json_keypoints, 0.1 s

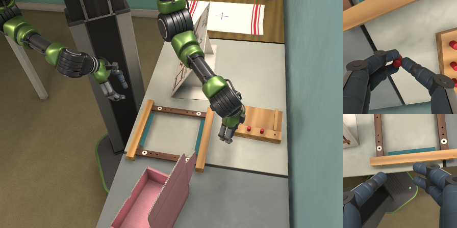R 197 -6 189, 24 44 -87, 84 -54 -4, 40, tips 0 -29 145, 12 28 147, -12 28 146. L 481 306 91, 5 -7 -100, -53 84 -9, 2, tips 0 10 144, 12 -10 146, -12 -8 146. Base. Camera 1054 -60 1008, -63 17 -76, 34 94 -6
{"right": {"points": [168.1, -58.9, 292.9, 172.2, 10.0, 190.3, 222.3, -22.5, 187.8], "thumb": [0.0, -29.1, 145.5], "index": [11.5, 27.7, 146.7], "middle": [-11.5, 27.9, 146.5]}, "left": {"points": [474.5, 314.4, 210.6, 475.2, 314.7, 90.1, 486.7, 296.4, 92.1], "thumb": [0.0, 9.8, 144.3], "index": [11.5, -9.7, 146.4], "middle": [-11.5, -8.2, 145.6]}, "base": [0.0, 0.0, 0.000]}

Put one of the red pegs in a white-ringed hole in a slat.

{"right": {"points": [168.0, -58.9, 292.9, 171.9, 10.2, 190.3, 222.4, -22.7, 187.9], "thumb": [0.0, -29.4, 145.4], "middle": [-11.5, 28.3, 146.4]}, "left": {"points": [469.9, 246.5, 206.9, 470.9, 245.3, 86.5, 481.2, 227.7, 88.5], "thumb": [0.0, 1.8, 140.6], "index": [11.5, -2.0, 143.5], "middle": [-11.5, -3.4, 143.7]}, "base": [-0.1, 0.0, 0.000]}
